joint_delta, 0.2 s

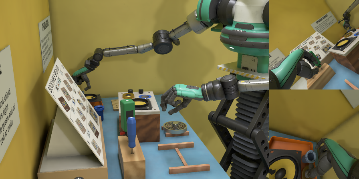R joints 32 46 0 40 26 -46 20, 489 -699 84, 2 -2 -100, 67 -75 3, 36, tips 16 12 111, 15 82 113, 6 44 68, -10 42 58, -22 42 54. L joints 51 55 -83 117 -17 -18 79, 451 16 190, 41 -42 -81, -56 58 -59, 10, tips 15 -34 125, 24 -60 126, 6 -59 126, -10 -40 66, -22 -39 60. Torso joints 373. Base. Camera 1107 858 593, -50 -81 -30, -85 53 -2

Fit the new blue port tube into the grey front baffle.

R497503502509502493501501t500500500i500500500m500500505r500499507l501498503 L500500500500500500500501t500500500i500500500m500500500r500500500l500500500 B500500500
